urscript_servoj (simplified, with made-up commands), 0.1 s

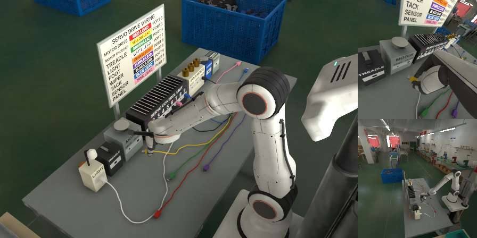R joints 2 8 131 -78 28 115, 588 -84 96, 19 12 -97, 53 -85 0, 1, tips 21 52 176, 22 83 178, 9 64 89, -14 60 79, -31 59 72. Torso joints 516. Base. Camera -9 609 1095, 40 -62 -67, -84 -54 -1
servoj([0.0364, 0.1479, 2.2803, -1.3588, 0.4956, 2.0092])
rq_move(254)
set_thumb([0.021, 0.052, 0.176])
set_index([0.022, 0.083, 0.178])
set_middle([0.009, 0.064, 0.089])
set_ring([-0.014, 0.060, 0.079])
set_little([-0.031, 0.059, 0.072])
set_torso([0.516])
set_base([0.000, 0.000, 0.0000])

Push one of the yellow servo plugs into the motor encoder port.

servoj([0.0101, 0.1945, 2.2127, -1.3151, 0.6348, 2.0277])
rq_move(255)
set_thumb([0.023, 0.071, 0.169])
set_index([0.026, 0.062, 0.170])
set_ring([-0.014, 0.061, 0.079])
